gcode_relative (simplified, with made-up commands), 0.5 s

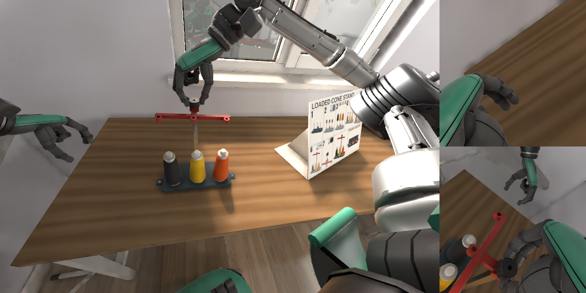R 506 -162 290, 1 -1 -100, 32 95 0, 20, tips 14 30 124, 24 67 125, 6 64 125, -10 40 60, -21 40 54. L 600 159 144, -11 -19 -98, -88 48 0, 58, tips 15 -10 125, 24 -83 126, 6 -83 126, -10 -40 66, -22 -40 59. Base. Head -28 34. Camera 164 -42 475, 61 -38 -69, -45 -89 9

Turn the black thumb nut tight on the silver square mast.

T1 G91 G1 X-0.5 Y0.4 Z0.2 A0.5 B0.4 C-59.0 S5.4
T1 M100 (ring) 0.1 1.0 -2.4
T1 M100 (little) -0.4 1.5 -2.6
T2 G91 G1 X0.0 Y0.0 Z0.0 A0.0 B0.0 C0.0 S58.2
